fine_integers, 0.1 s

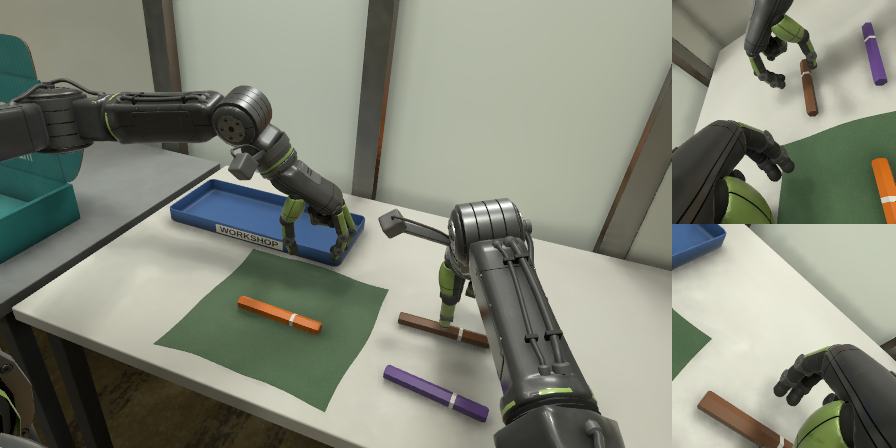R 596 -136 52, 1 1 -100, 91 42 1, 46, tips 15 17 124, 24 78 125, 6 77 125, -10 40 66, -21 39 60. L 512 58 92, 0 0 -100, -67 74 0, 47, tips 15 -16 124, 24 -77 125, 6 -78 125, -10 -40 66, -22 -40 59. Base. Camera 86 -354 499, 64 56 -52, 68 -73 6
59605,-13625,5228,16912,26433,158,4566,1503,1676,12403,2361,7752,12524,616,7732,12523,-999,4014,6607,-2143,3889,5967,51192,5773,9212,11275,-29293,31,4672,1493,-1583,12421,2361,-7741,12539,647,-7769,12509,-993,-3994,6596,-2179,-3953,5904,0,0,0

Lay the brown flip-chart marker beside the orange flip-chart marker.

59672,-13697,4906,16915,26434,160,4589,1512,1653,12404,2359,7771,12526,646,7749,12502,-1003,4027,6646,-2113,3881,6001,51178,5765,9193,11288,-29294,20,4667,1508,-1531,12410,2388,-7819,12478,645,-7809,12504,-1010,-4005,6536,-2136,-3955,5840,-4,-2,0
